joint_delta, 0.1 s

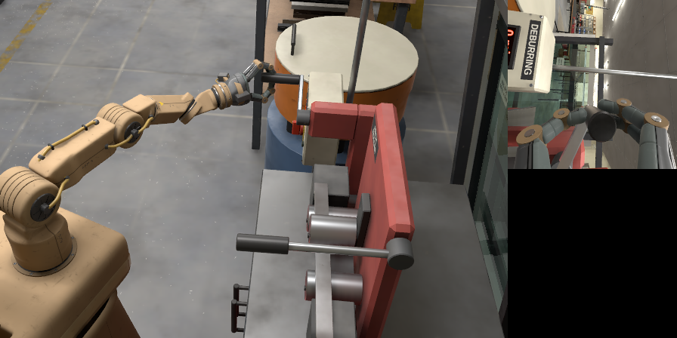R joints 8 79 40 -150 52 120, 665 -198 1117, 79 -60 11, 1 19 98, 14, tips 0 -13 107, 10 12 109, -10 19 109. Torso joints 514. Camera -422 -660 1891, 67 31 -67, 45 -89 3

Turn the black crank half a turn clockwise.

R502507486544446409486t500512493i500490494m500485494
